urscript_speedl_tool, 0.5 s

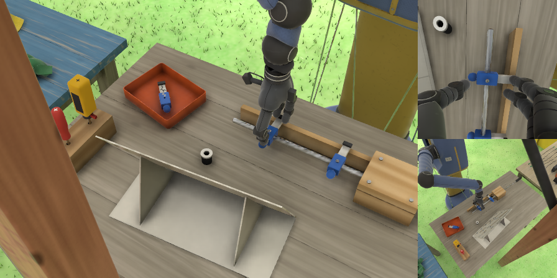R 127 951 844, 0 100 1, 53 -1 85, 75, tips 0 -47 175, 15 55 179, -15 46 177. Camera 1043, -3 76 65, 100 4 0

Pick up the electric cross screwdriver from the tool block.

speedl(in_tool([0.099, -0.047, -0.151, 0.10, -0.02, 0.45]), a=5)
rq_move(137)
set_thumb([0.000, 0.000, 0.000])
set_index([0.000, -0.021, -0.005])
set_middle([0.000, 0.000, 0.000])
